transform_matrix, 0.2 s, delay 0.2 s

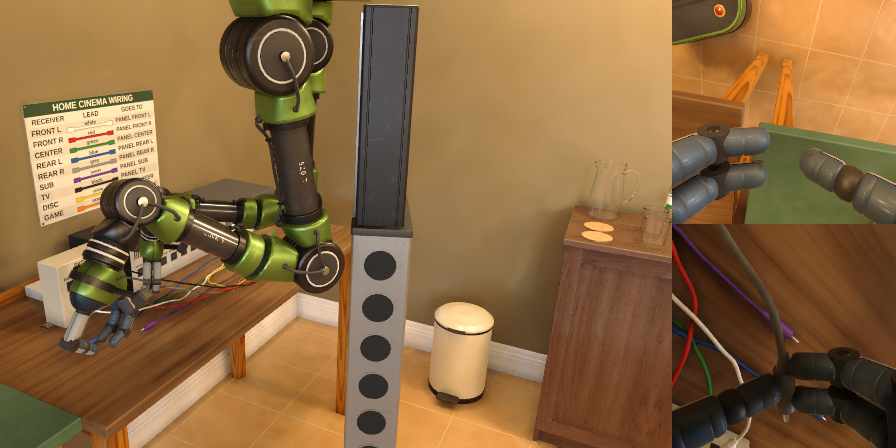R 434 -79 100, 8 13 -99, -45 89 8, 4, tips 0 -10 126, 12 11 130, -12 11 130. L 313 404 243, 12 -6 -99, 30 96 -2, 18, tips 0 18 129, 12 -17 131, -12 -17 131. Base. Camera -89 1141 726, 5 -94 -33, -100 -7 3
right matrix: -0.889 -0.452 0.077 0.434 -0.441 0.888 0.129 -0.079 -0.127 0.080 -0.989 0.100; gripper: 0.004; thumb: 0.000 -0.010 0.126; index: 0.012 0.011 0.130; middle: -0.012 0.011 0.130
left matrix: -0.948 0.296 0.117 0.313 0.291 0.955 -0.058 0.404 -0.129 -0.020 -0.991 0.243; gripper: 0.018; thumb: 0.000 0.018 0.129; index: 0.012 -0.017 0.131; middle: -0.012 -0.017 0.131
base: 0.000 0.000 0.000

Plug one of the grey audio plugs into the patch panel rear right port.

right matrix: -0.992 0.023 0.123 0.491 0.033 0.996 0.078 -0.108 -0.120 0.082 -0.989 0.114; gripper: 0.000; thumb: 0.000 0.000 0.122; index: 0.012 -0.001 0.123; middle: -0.012 0.001 0.124
left matrix: -0.948 0.296 0.119 0.313 0.291 0.955 -0.057 0.404 -0.130 -0.020 -0.991 0.243
